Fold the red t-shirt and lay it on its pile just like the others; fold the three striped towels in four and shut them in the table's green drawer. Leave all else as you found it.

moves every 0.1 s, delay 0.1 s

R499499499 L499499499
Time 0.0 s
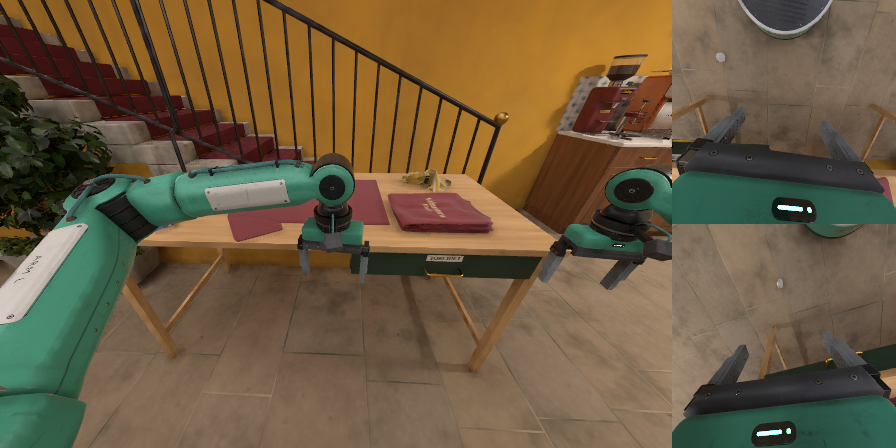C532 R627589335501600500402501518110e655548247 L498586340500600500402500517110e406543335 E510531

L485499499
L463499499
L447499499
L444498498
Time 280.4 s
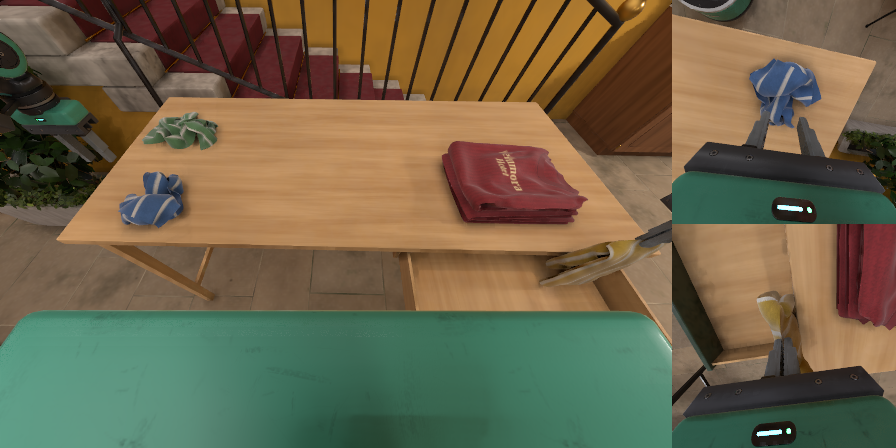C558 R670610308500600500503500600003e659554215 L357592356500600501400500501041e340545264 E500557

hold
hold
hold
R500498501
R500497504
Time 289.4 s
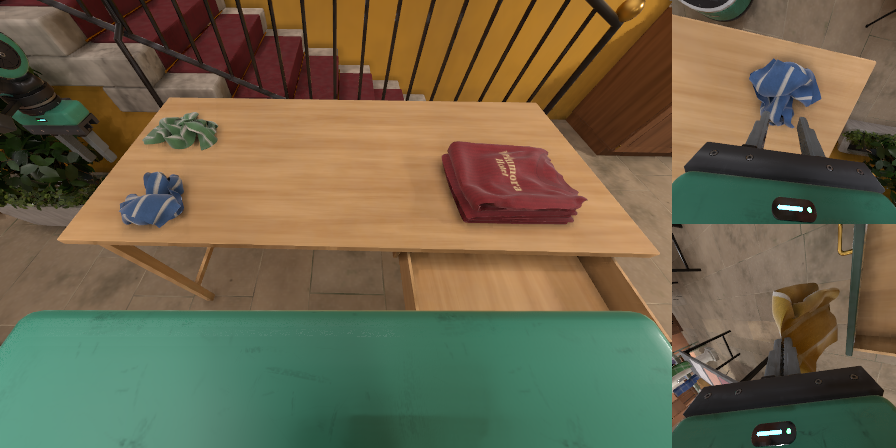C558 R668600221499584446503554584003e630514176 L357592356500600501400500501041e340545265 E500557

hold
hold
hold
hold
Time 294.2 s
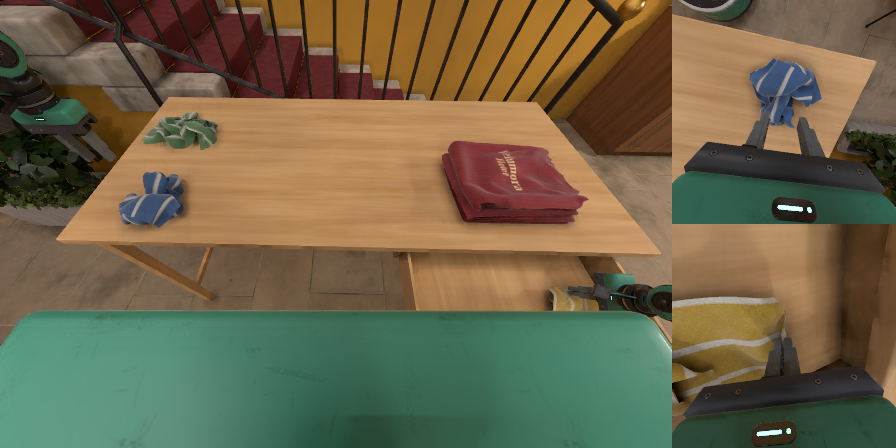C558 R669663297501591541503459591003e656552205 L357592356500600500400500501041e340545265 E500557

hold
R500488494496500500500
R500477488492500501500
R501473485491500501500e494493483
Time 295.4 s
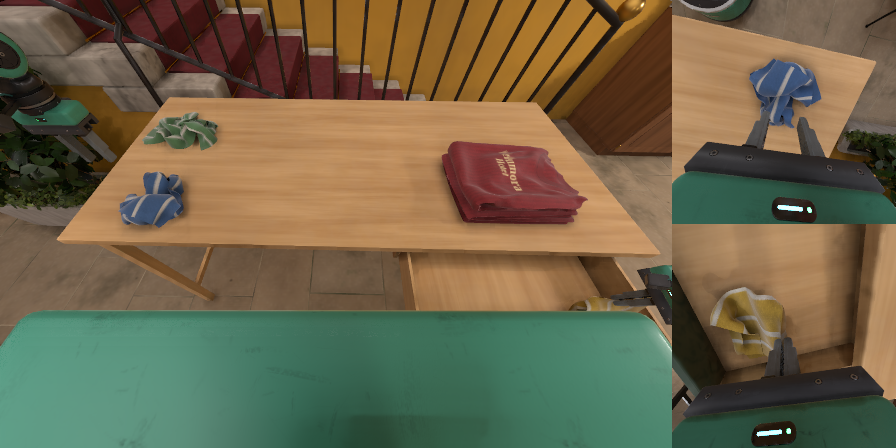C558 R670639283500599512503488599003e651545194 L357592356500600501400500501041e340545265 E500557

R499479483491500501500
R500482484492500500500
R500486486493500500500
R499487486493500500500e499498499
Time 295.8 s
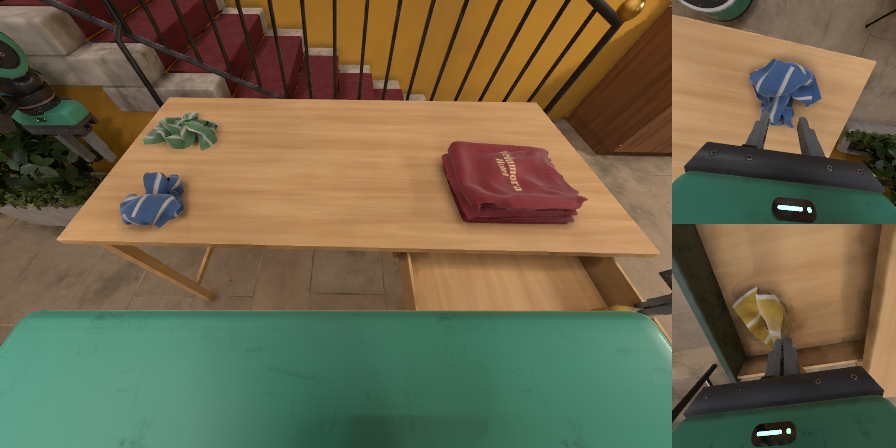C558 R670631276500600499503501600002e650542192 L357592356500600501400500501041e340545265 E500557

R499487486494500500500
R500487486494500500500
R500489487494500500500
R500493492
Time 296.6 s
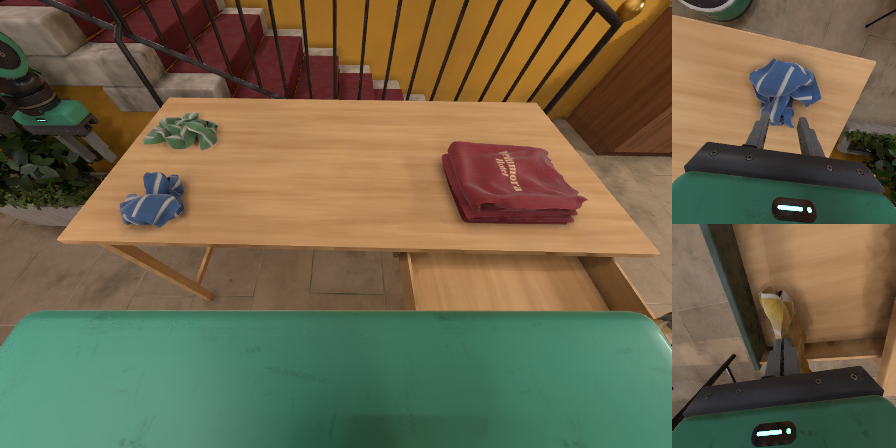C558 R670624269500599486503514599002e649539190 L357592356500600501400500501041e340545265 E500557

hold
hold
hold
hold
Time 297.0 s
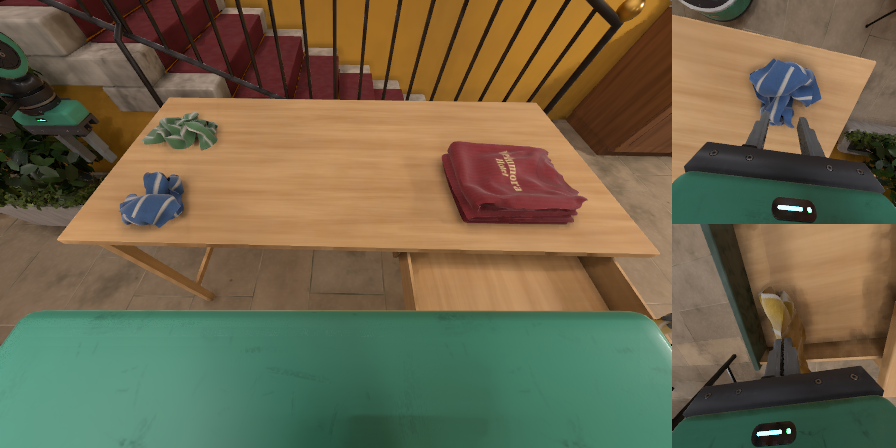C558 R670624269499599486503514599002e649539190 L357592356500600501400500501041e340545265 E500557

hold
hold
R500505506503500499500
R500510513505500499500
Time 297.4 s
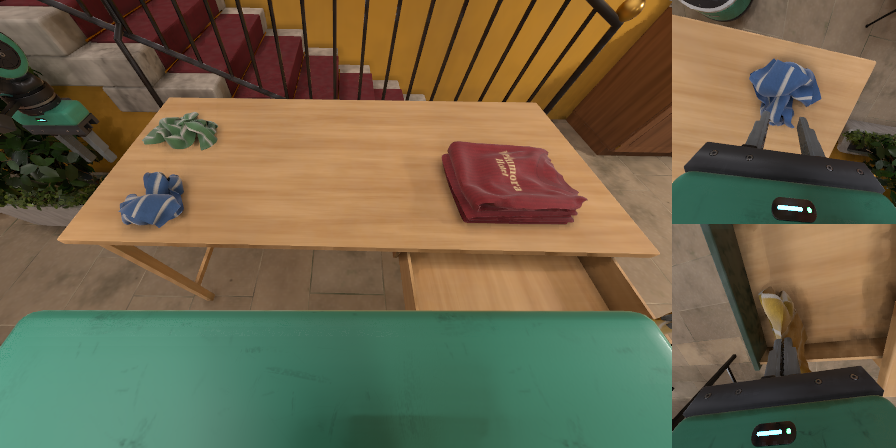C558 R670624269499599486503514599002e649539190 L357592356500600501400500501041e340545265 E500557

R500512516506500500500
R501511517507500500500
R500511516507500500500
R500511516506500500500e504509506
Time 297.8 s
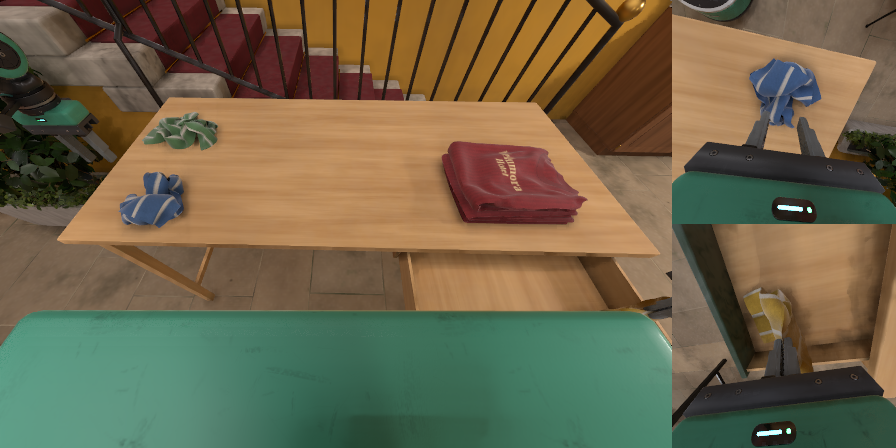C558 R670629275500600494504506600002e650541193 L357592356500600500400500501041e340545265 E500557

R500514516506500499500
R500517516506500499500
R500518515506500500500
R501518516507499500500
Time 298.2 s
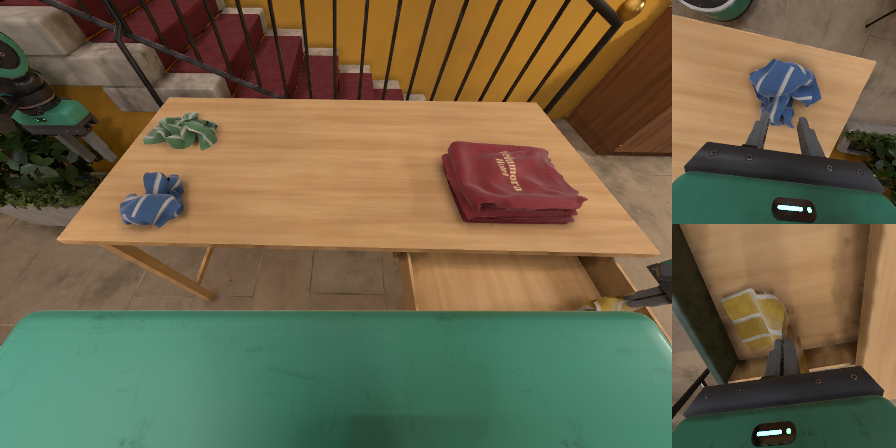C558 R670635283500600503504497600002e652544196 L357592356500600501400500501041e340545265 E500557

R501518516507500500500
R500518516506500500500
R500518515507500499500
R500518514507500499500
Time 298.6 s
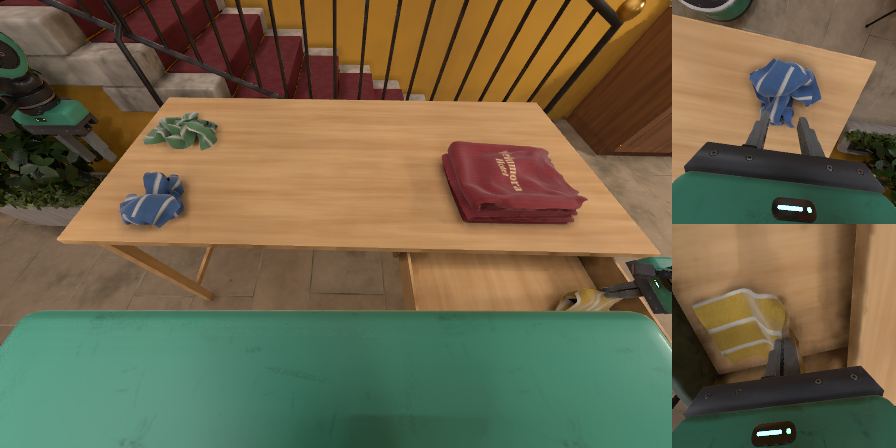C558 R670644290500599513503488599002e655546202 L357592356500600501400500501041e340545265 E500557

R500518512507500500500
R500517512507500500500e503508508
R501510507
R500503502
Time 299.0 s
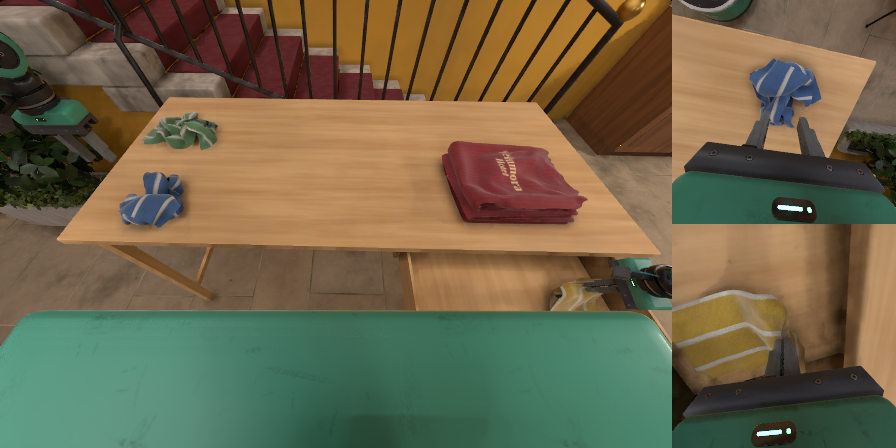C558 R670652297500597523503477597002e656549206 L357592356500600500400500501041e340545265 E500557

hold
R499499499501500500500
hold
R500499499
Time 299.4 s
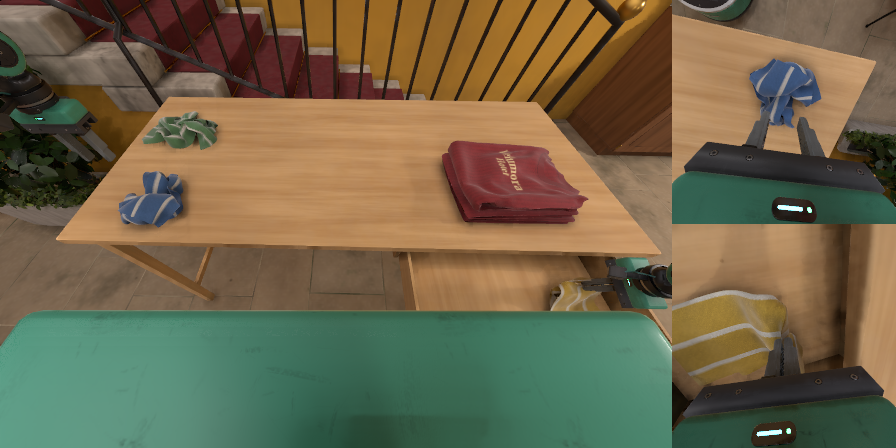C558 R670652297500597524503476597002e656549206 L357592356500600501400500501041e340545265 E500557

hold
hold
Re501499502 Le501496502
R500500499e501497504 Le500495501
Re502494505 L500499499e500494501
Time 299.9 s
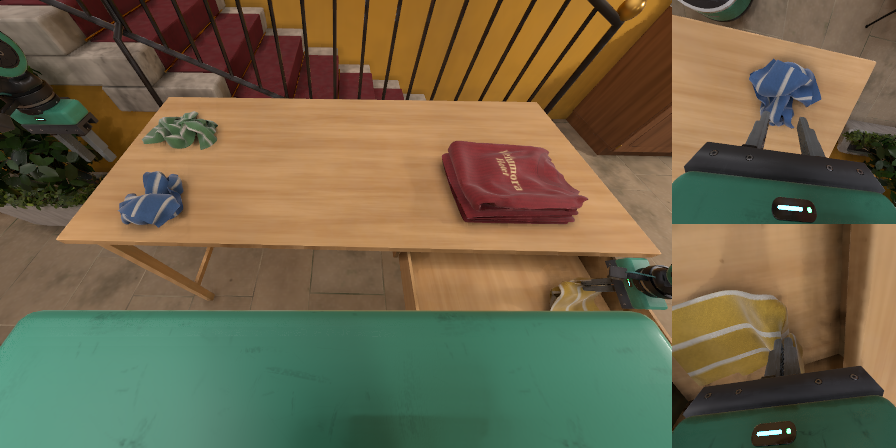C558 R670653297500597524503476597002e656549206 L357592356500600501400500501041e340544265 E500557

Re502492507 Le500493501
Re502490508 Le500491501
Re503489509 Le500489501
Re503486511 L500500499e500487501
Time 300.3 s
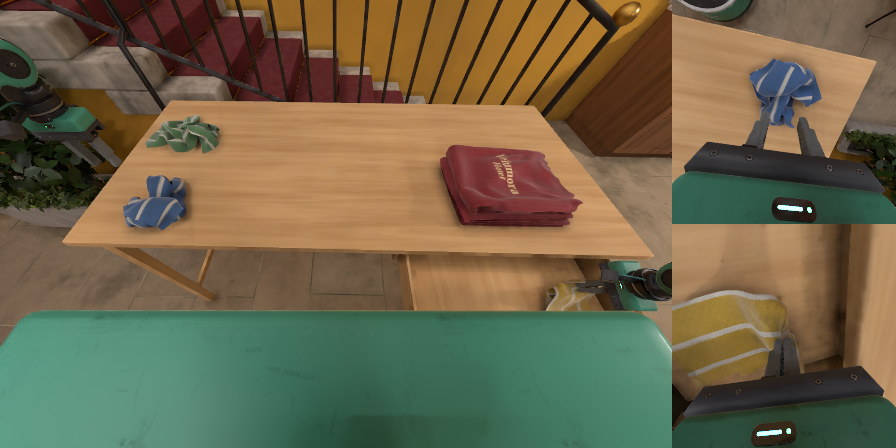C558 R670658297500597524503476597002e657550209 L357597356500600500400500501041e340546264 E500557

Re503485513 Le500485501
R500500499500500499500e503485513 Le500485501
Re503485514 Le500485501
Re503485514 Le500486501
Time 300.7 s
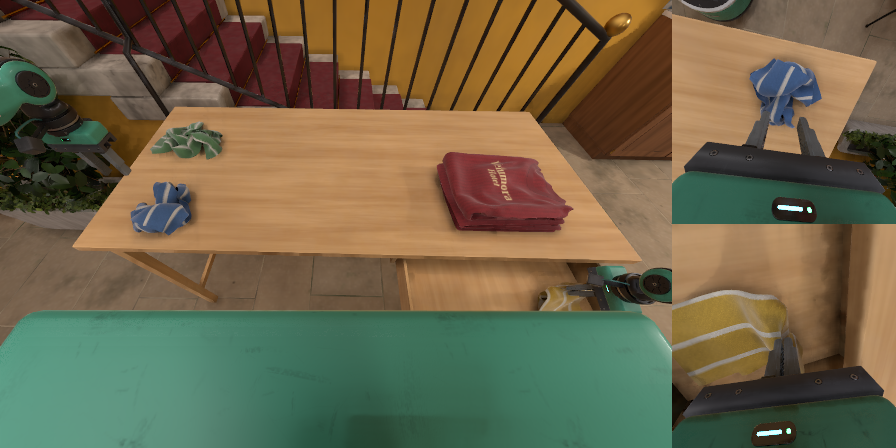C558 R670666297501597524503476597002e659551215 L357605356500600500400500501041e340547264 E500557

R500499499e503486514 Le500486502
Re503485516 Le500484502
R500499499e503483519 Le501481503
R501499499e503484519 Le501482503
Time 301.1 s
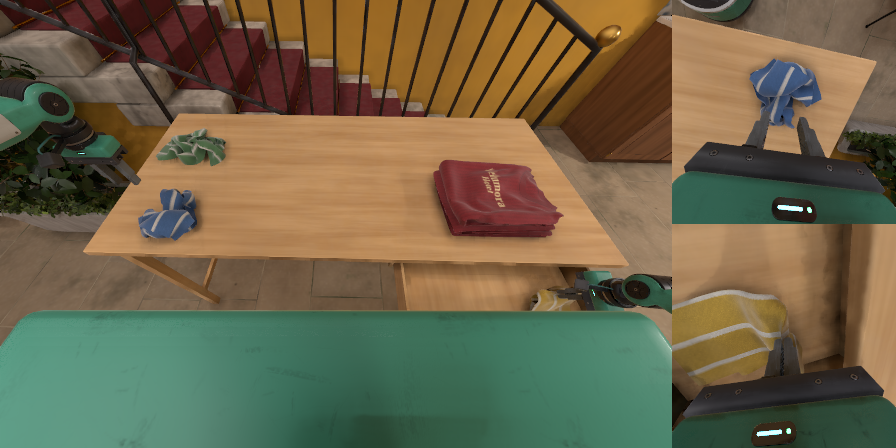C558 R670674297500597524503476597002e660554220 L357613356500600500400500501041e340550265 E500557

Re502487517 Le501485503
Re501488515 Le501487503
R500498499e501489514 Le501488503
Re501490513 Le500488504
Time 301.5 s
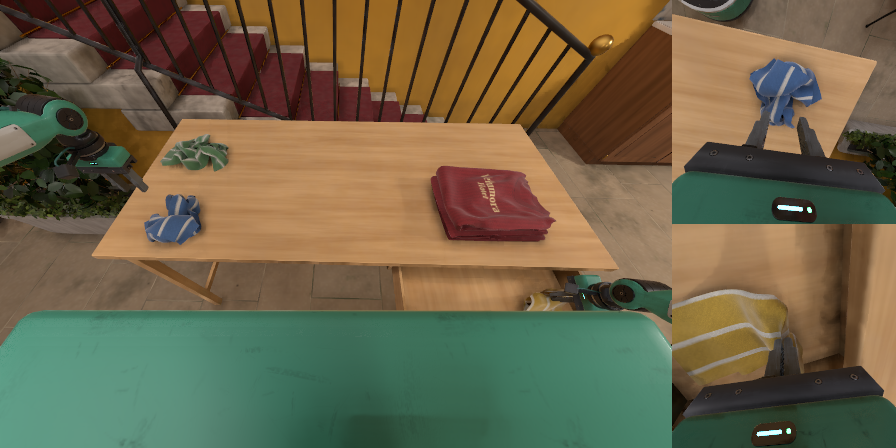C558 R670682297500597524503476597002e661554228 L357621356499600500400499501041e340549266 E500557

Re501490515 L500498499500500499500e501488504
Re501489517 L500498499e501487504
R500499499e500490516 Le501487504
R500498499e500493511 Le501491503
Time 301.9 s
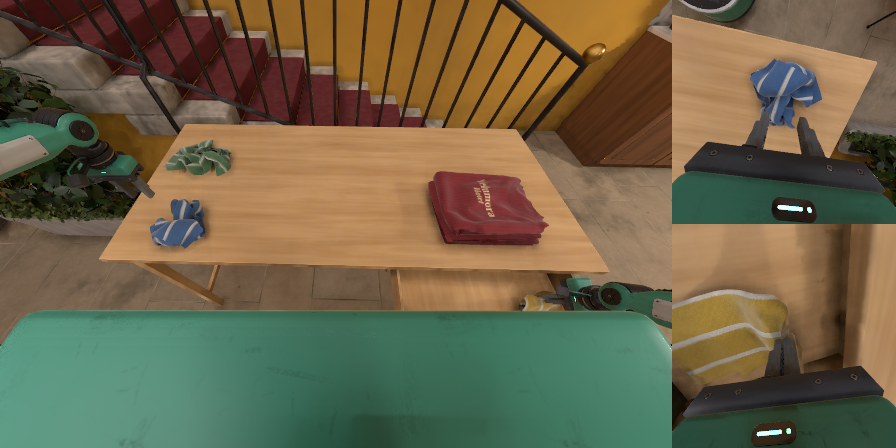C558 R670688297500597524503476597002e661557233 L357627356500600500400500501041e340551266 E500557

Re500496506
hold
hold
hold
R493493500499494498500
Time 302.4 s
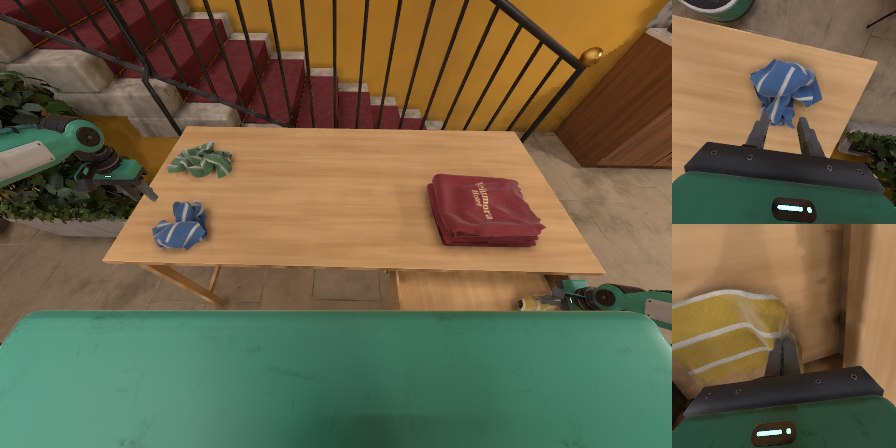C558 R670690297500597524503476597002e661557236 L357630356500600500400500501041e340551267 E500557

R486488501498488497500
R484485502497486497500
R484485502497485497500
R484486501497485497500
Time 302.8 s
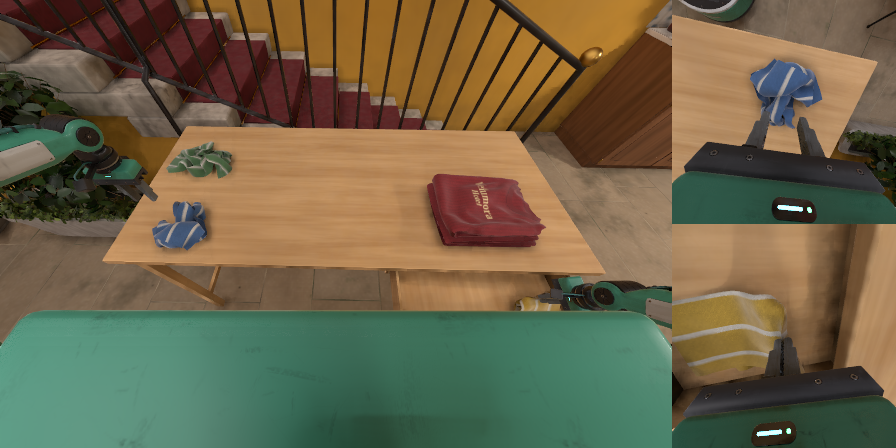C558 R665686297501598521489479597002e661556233 L357629356500600500400500501041e340551267 E500557

R483487501497486498500
R482489498496486498500
R480492494496486498500
R479494493496486499500
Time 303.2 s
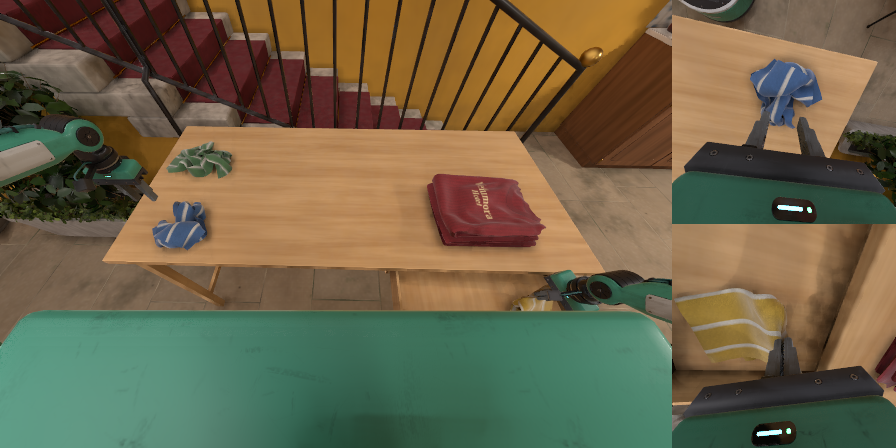C558 R658681298500599517467485593002e661554230 L357629356500600500400500501041e340551267 E500557

R480494493496486499500
R480494492496486499500
R480494492496486499500
R480494492496486498500
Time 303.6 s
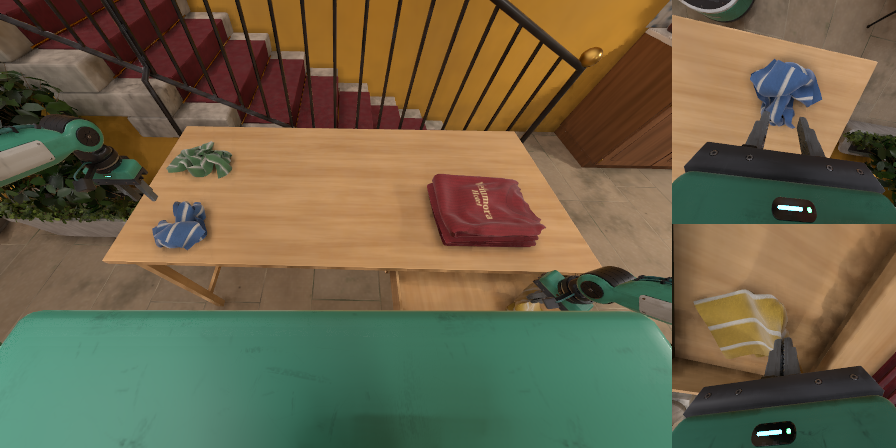C558 R649678295500599511447491584002e661553228 L357629356500600500400500501041e340551267 E500557

R480494492496486498500
R478496489497486499500
R477499486498486500500
R477500485498486500500
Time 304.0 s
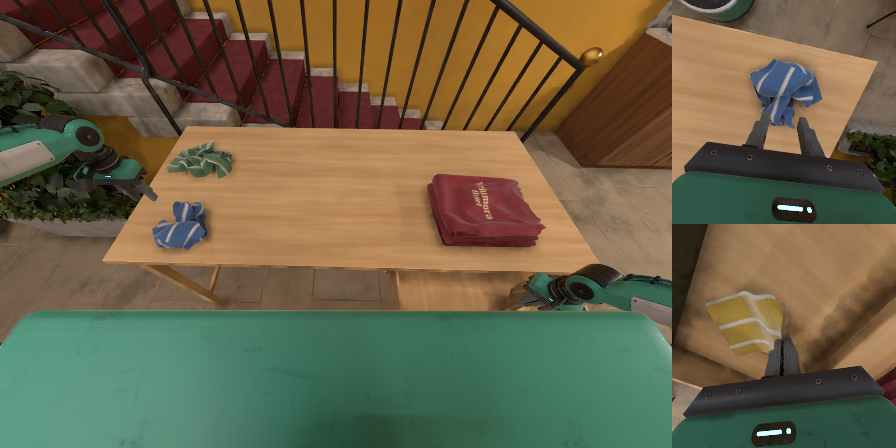C558 R640676291501600505430497571002e661553228 L357629356500600500400500501041e340551267 E500557

R477499486498486500500
R477499486498486500500
R477500485498486500500
R477500485498486500500
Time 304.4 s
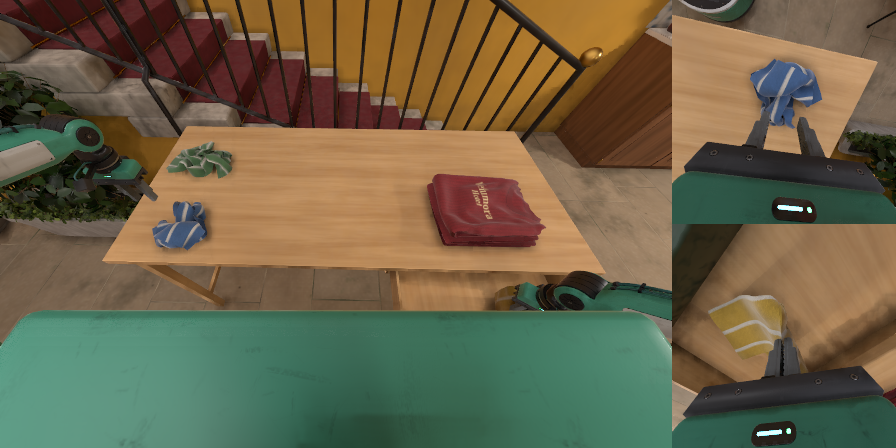C558 R630676285500600503416499555002e661553228 L357629356500600500400500501041e340551267 E500557

R477500485498486500500
R477500485499488500500
R477501485499490500500
R477502485499490500500
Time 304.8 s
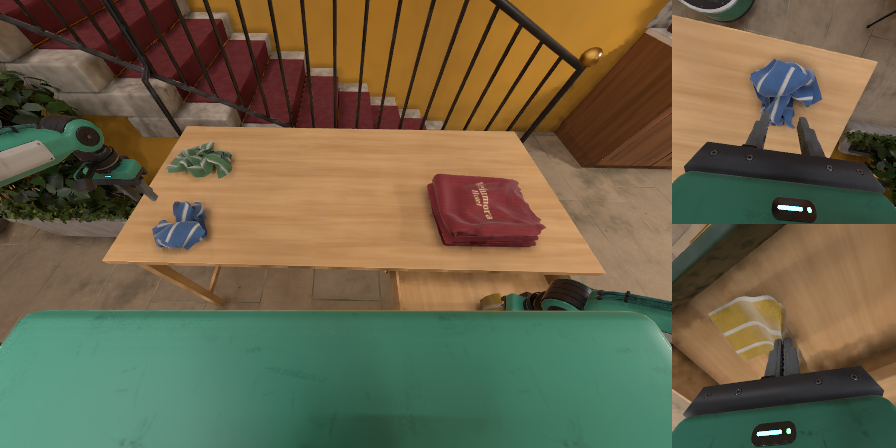C558 R620677279500600501407500537002e661553230 L357629356500600500400500501041e340551267 E500557

R477502486500491500500
R478502485500491501500
R477502485500491501500
R477502485500491500500
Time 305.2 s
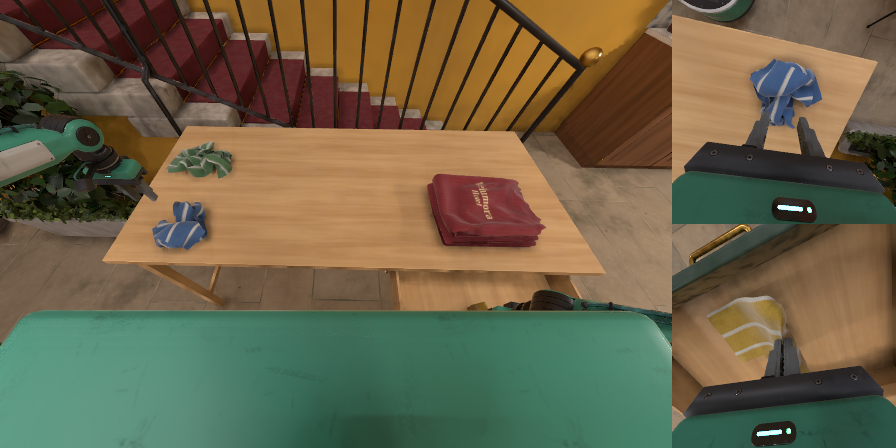C558 R610678273500600500403500523002e661555233 L357629356500600500400500501041e341551267 E500557

R478503486500491500500
R479505489500493500500
R479508492500496500500
R480509493500497500500
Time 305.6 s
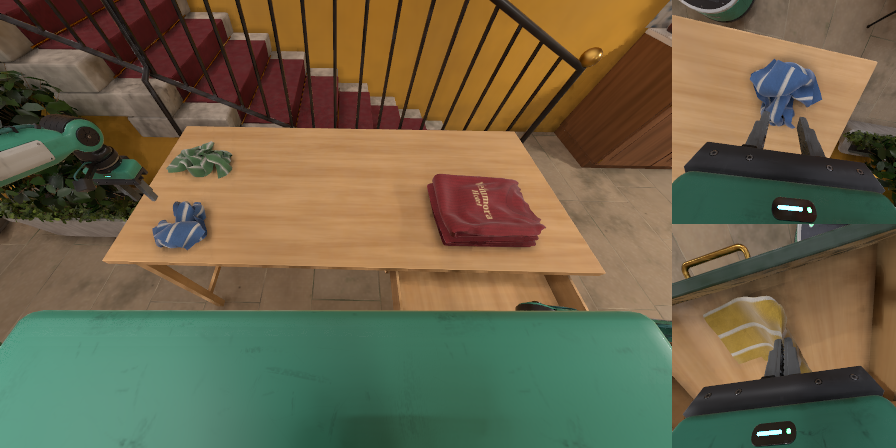C558 R600679267500600500401500511002e661559239 L357629356500600500400500501041e341551267 E500557

R481509494500497500500
R481509494500497500500
R480510493500497500500
R480510493500497500500
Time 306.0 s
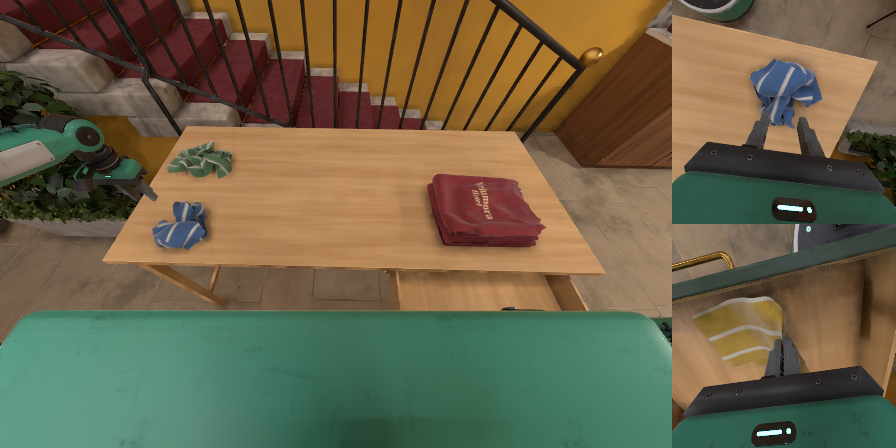C558 R592683265500600500400500506002e659567249 L357630356500600500400500501041e341551267 E500557

R481510494500497500500
R481512496
R480514498
R479515499
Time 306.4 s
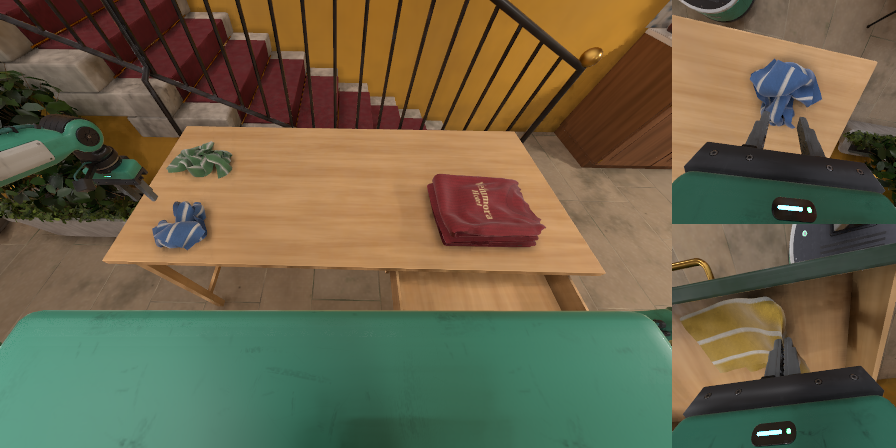C558 R582689263500600500400500503002e655580260 L357629356500600500400500501041e341551267 E500557

R479516499
R480516499
R481514498
R488509499
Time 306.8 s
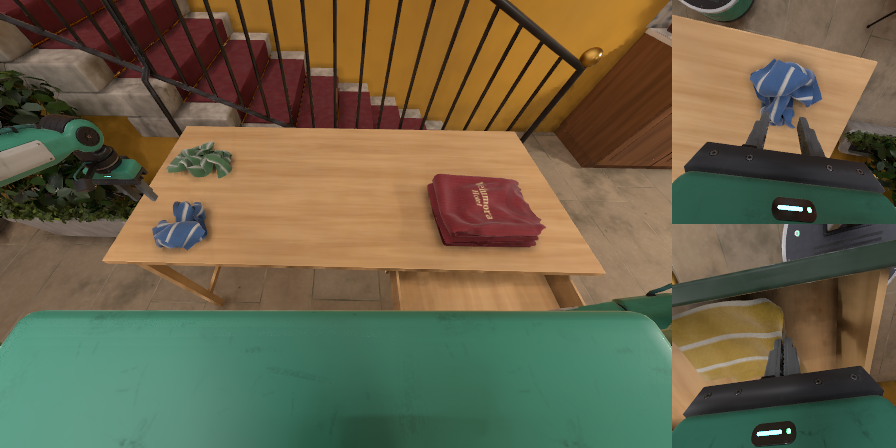C558 R574696263500600500400500503002e650588265 L357630356500600500400500501041e341551267 E500557

hold
hold
hold
hold
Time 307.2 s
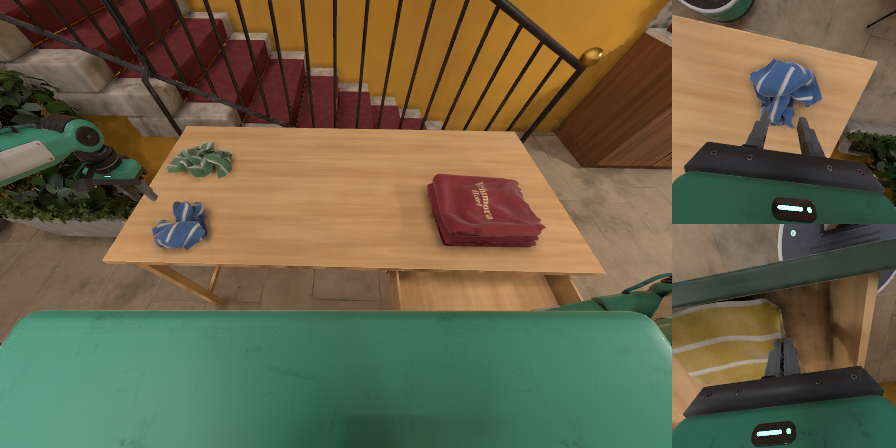C558 R570698263500600500400500503002e648592267 L357629356500600500400500501041e341551267 E500557

hold
R502500499
hold
hold
hold
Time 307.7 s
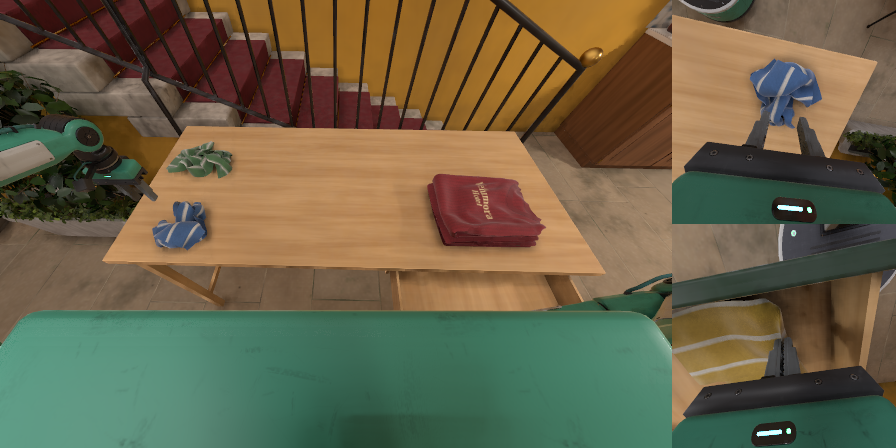C558 R571698262500600500400500503002e648592267 L357630356500600500400500501041e341551267 E500557

hold
R507489505
R515479510e512475494
R518475511e514470491
R517475511
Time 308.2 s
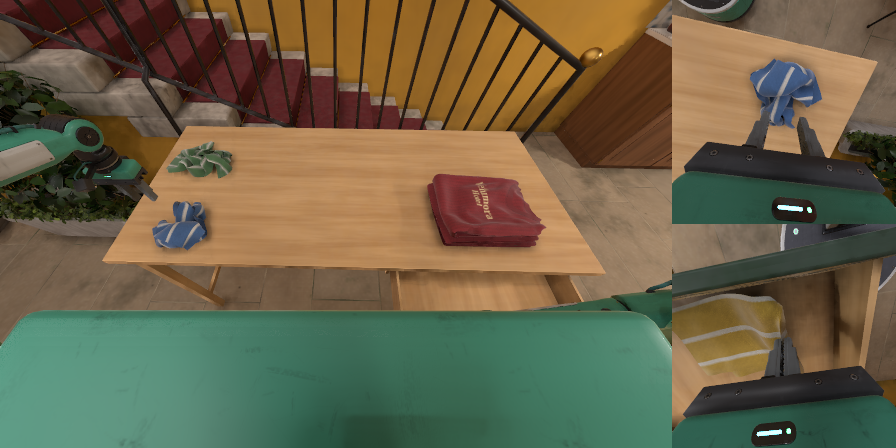C558 R575692265500600500400500503002e651586266 L357630356500600500400500501041e341551267 E500557

R517475511
R517475511
R515476512
R513476514
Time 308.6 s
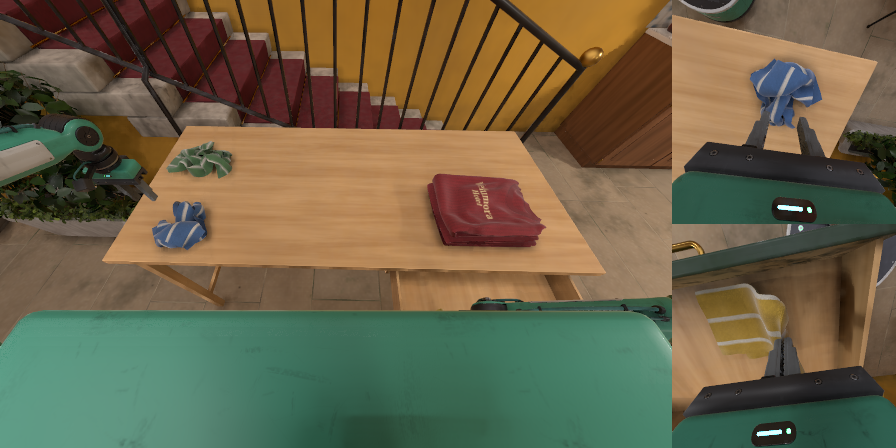C558 R583680271500600500400500503002e658571256 L357629356500600500400500501041e341551267 E500557

R513475515
R513475515
R513476516
R513476515
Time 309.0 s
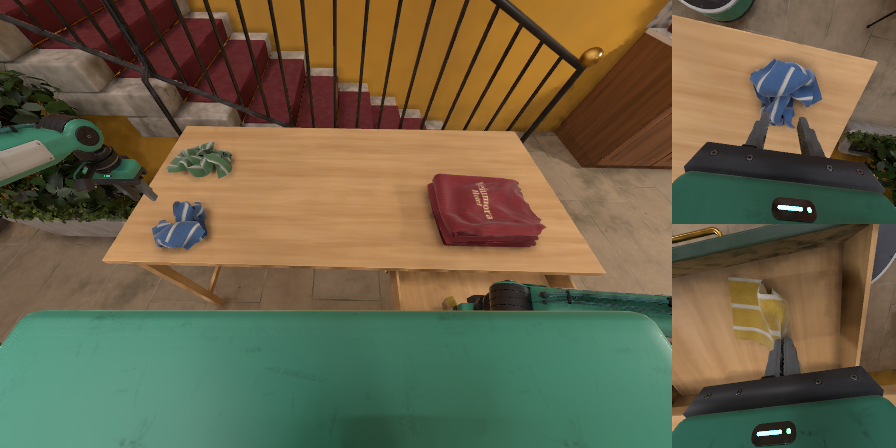C558 R588670277500600500400500503002e660565250 L357629356500600500400500501041e341551267 E500557

R513476515500501500500
R512476515
R506478514
R499480513
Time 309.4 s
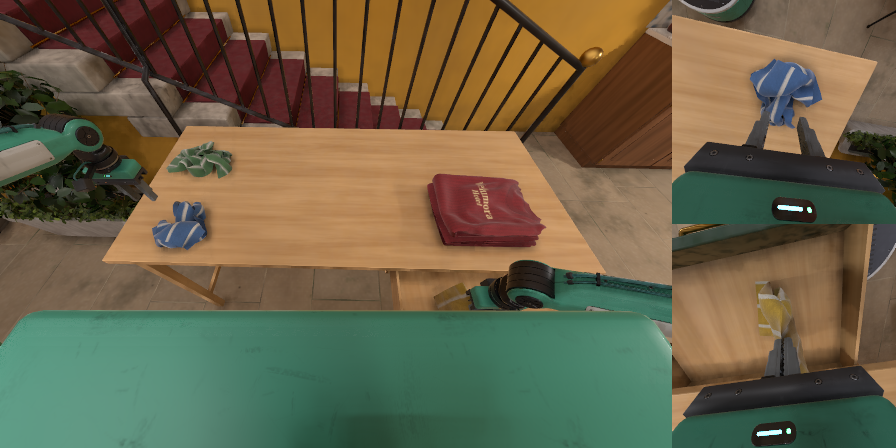C558 R593660284501600500400501503002e661558241 L357629356500600500400500501041e341551267 E500557

R496481513
R496481512
R496481512
R496482512
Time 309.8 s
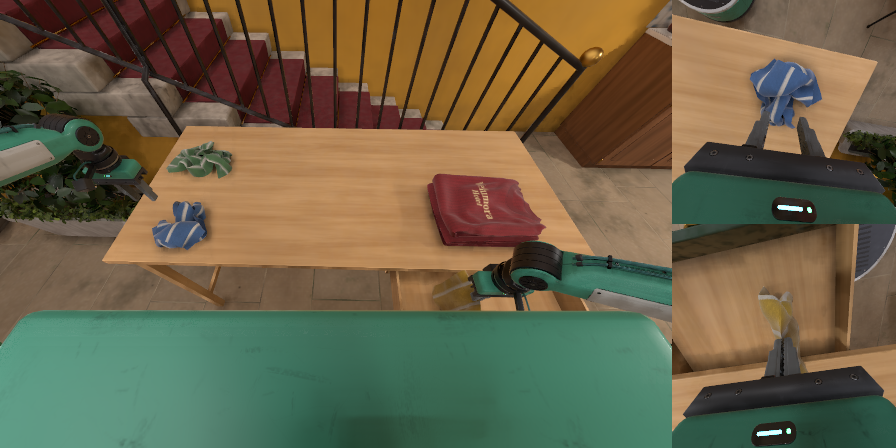C558 R591650291501600500400501503002e661557242 L357629356500600500400500501041e341551267 E500557

R496486508
R495490504
R495492501500500501500
R494492501
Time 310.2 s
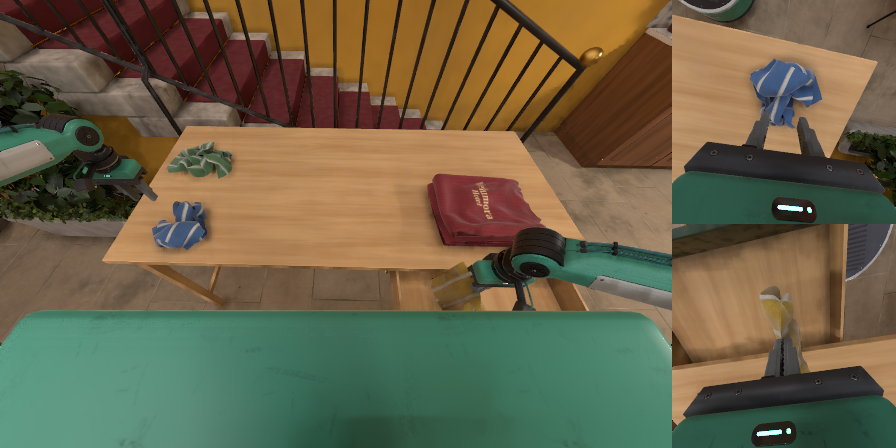C558 R590646293501600500400501503002e661557243 L357629356500600500400500501041e341551267 E500557

R494492501
R495492501
R498495500
hold
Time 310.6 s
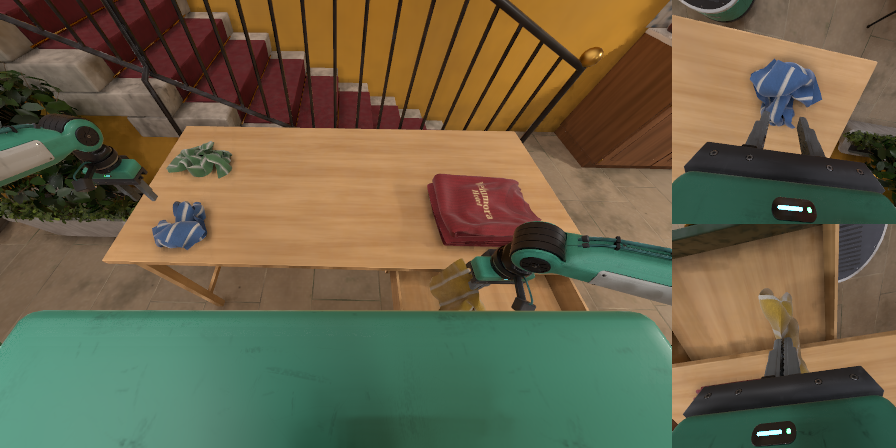C558 R587643294500600500400500503002e661558245 L357629356500600500400500501041e341551267 E500557

hold
hold
hold
hold
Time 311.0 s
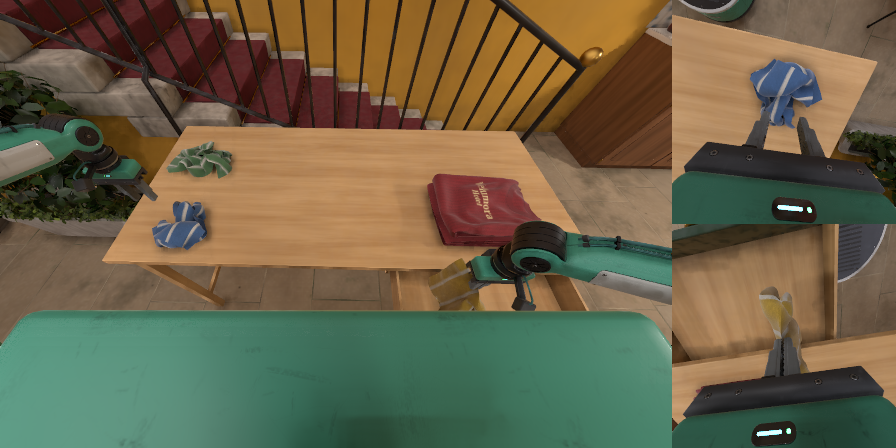C558 R587643294500600500400500503002e661558245 L357629356500600500400500501041e341551267 E500557

hold
hold
hold
hold
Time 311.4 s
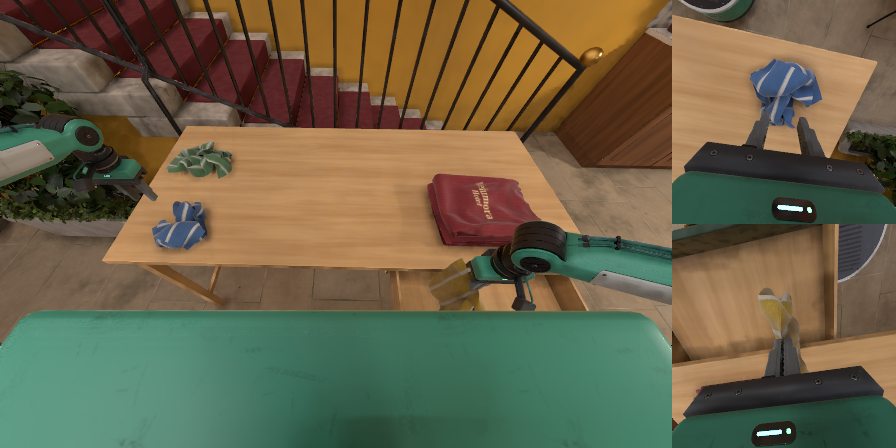C558 R587643294500600500400500503002e661558245 L357629356500600500400500501041e341551267 E500557

hold
hold
hold
hold
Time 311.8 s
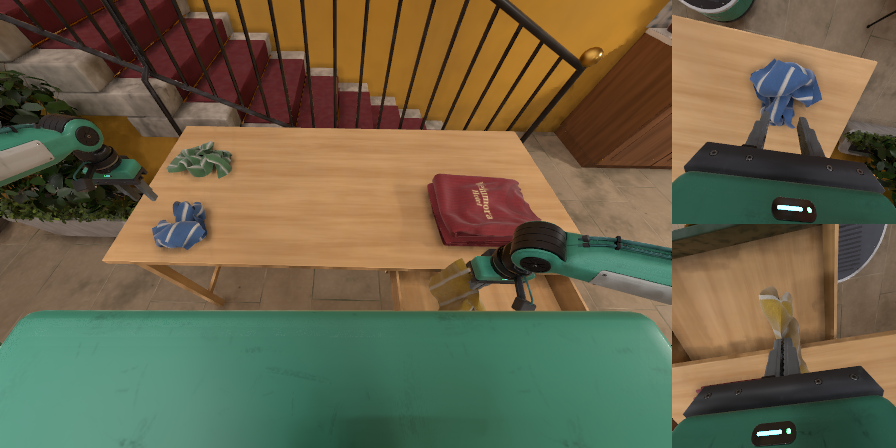C558 R587643294500600500400500503002e661558245 L357629356500600500400500501041e341551267 E500557

hold
hold
hold
hold
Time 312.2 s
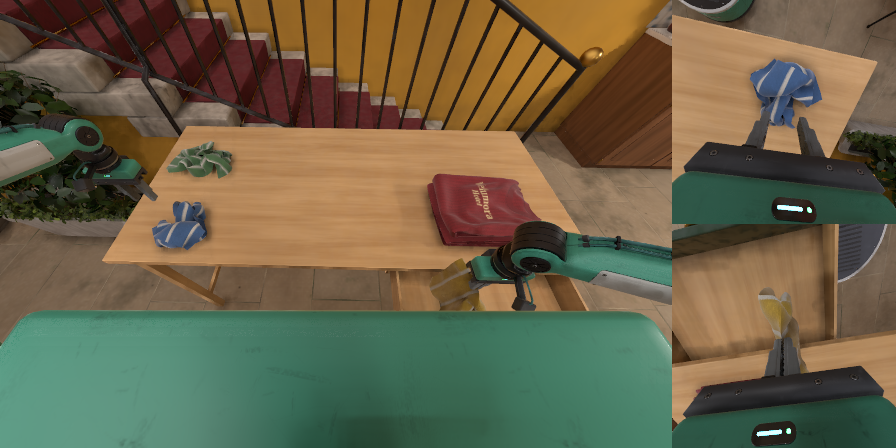C558 R587643294500600500400500503002e661558245 L357629356500600500400500501041e341551267 E500557

hold
hold
hold
hold
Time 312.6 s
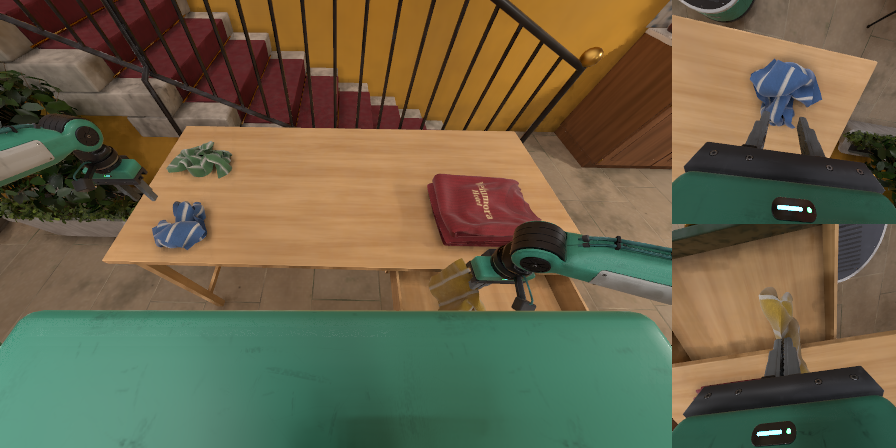C558 R587643294500600500400500503002e661558245 L357629356500600500400500501041e341551267 E500557

hold
hold
hold
hold
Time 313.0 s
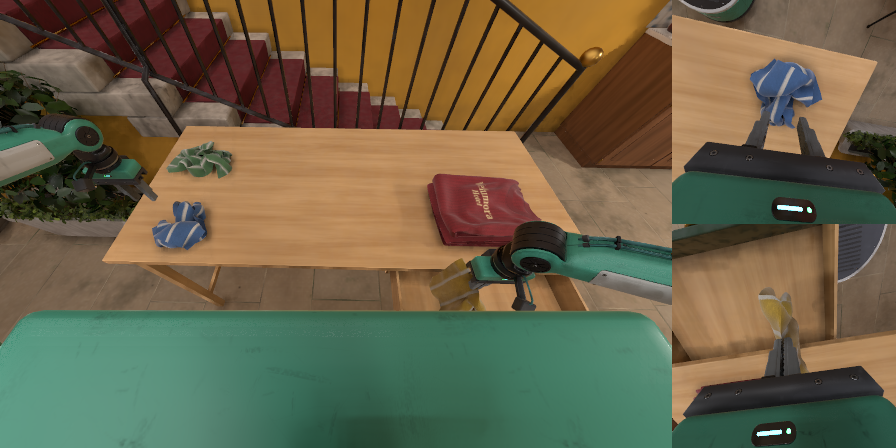C558 R587643294500600500400500503002e661558245 L357629356500600500400500501041e341551267 E500557

hold
hold
hold
hold
hold
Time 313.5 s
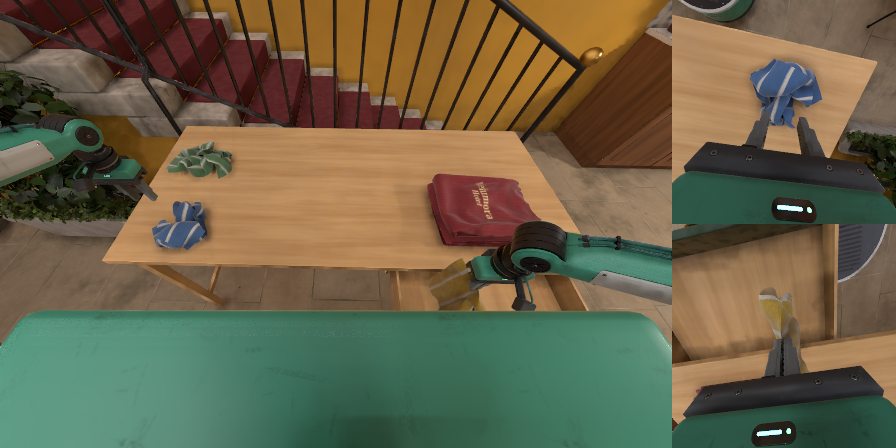C558 R587643294500600500400500503002e661558245 L357629356500600500400500501041e341551267 E500557

hold
hold
R506503498498500500500
R513506497496500500500
R516507497495500500500
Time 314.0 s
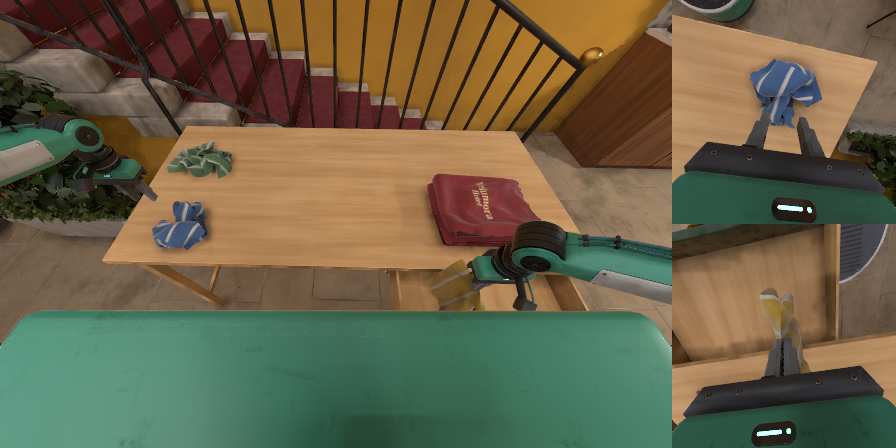C558 R589644294500600498400500503002e661557244 L357629356500600500400500501041e341551267 E500557

R516507497495500500500
R515507497495500500500
R516507497495500500500
R521508498496500501500
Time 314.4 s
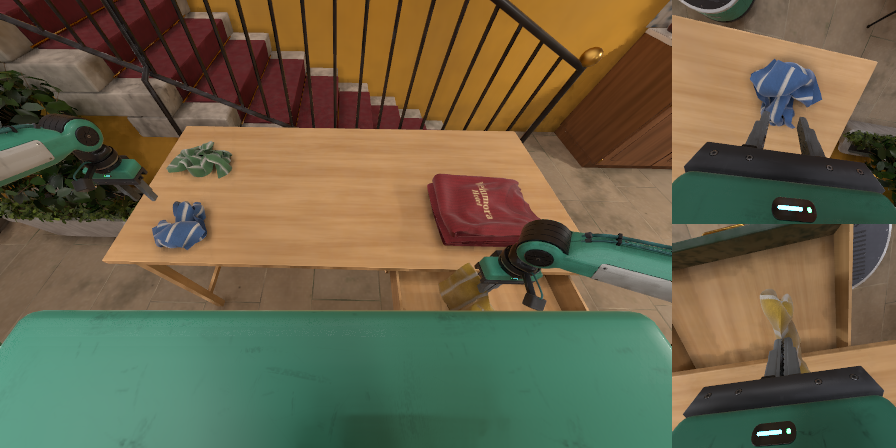C558 R596647293500599490400500503002e661557242 L357629356500600500400500501041e340551267 E500557

R527508498497500502500
R529508498497500503500
R529509498497500503500
R529509499498500503500
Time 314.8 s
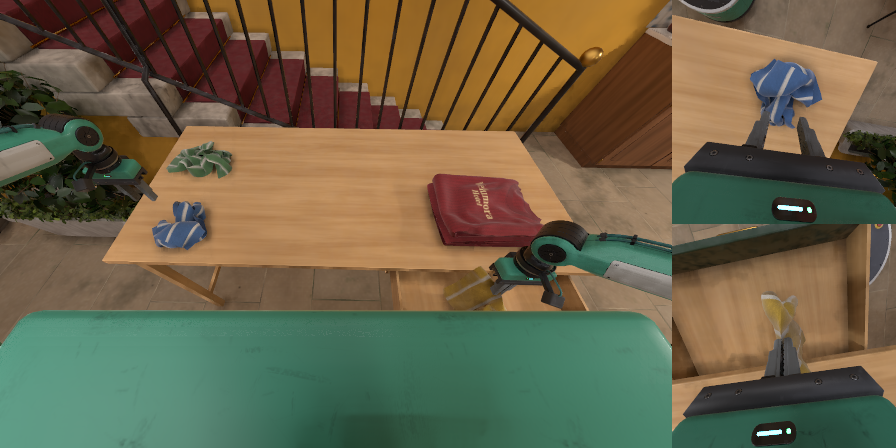C558 R609652292496599484400496503002e661555235 L357629356500600500400500501041e340551267 E500557

R529508499498500502500
R528508499497500502500
R529509499497500503500
R533510499499500503500
